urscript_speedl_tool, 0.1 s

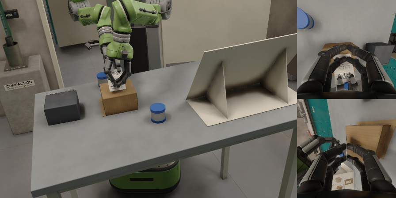R -171 490 1040, 18 66 -73, -16 75 64, 0, tips 19 -6 146, 18 6 146, -18 6 147, -18 -6 146. L -155 498 960, -22 96 -17, -94 -25 -21, 0, tips 19 7 146, 18 -6 146, -18 -6 146, -18 7 145. Base. Camera 635, -4 52 86, 100 8 0

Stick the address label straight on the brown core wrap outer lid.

speedl(in_tool([-0.001, 0.038, 0.032, 0.00, -0.07, -0.06]), a=5) # right
rq_move(254) # right
set_thumb([0.000, 0.000, 0.000]) # right
set_index([0.000, 0.000, 0.000]) # right
set_middle([0.000, 0.000, 0.000]) # right
set_ring([0.000, 0.000, 0.000]) # right
speedl(in_tool([0.000, 0.000, 0.000, 0.00, 0.00, 0.00]), a=5) # left
rq_move(254) # left
set_thumb([0.000, 0.000, 0.000]) # left
set_index([0.000, 0.000, 0.000]) # left
set_middle([0.000, 0.000, 0.000]) # left
set_ring([0.000, 0.000, 0.000]) # left
set_base([0.000, 0.000, 0.00])
